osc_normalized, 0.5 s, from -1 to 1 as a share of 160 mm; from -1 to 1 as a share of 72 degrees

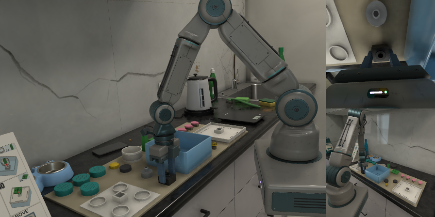R 466 56 30, -1 0 -100, -42 -91 0, 43. Base. Camera 260 975 506, 21 -95 -25, -98 -20 -7

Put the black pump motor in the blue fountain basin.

[-0.007, -0.052, 0.403, 0.000, 0.000, 0.000, 0.39, 0.000, 0.000, 0.000]
